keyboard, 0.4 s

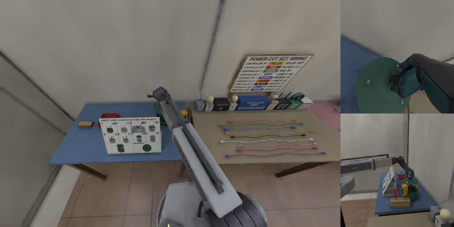R -52 661 662, 1 100 1, 23 -1 97, 17, tips 16 30 122, 23 63 123, 3 61 122, -8 29 65, -17 31 57. Base. Camera 893, 0 77 64, 100 0 0

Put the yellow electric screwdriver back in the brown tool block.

> a1 q2 x15
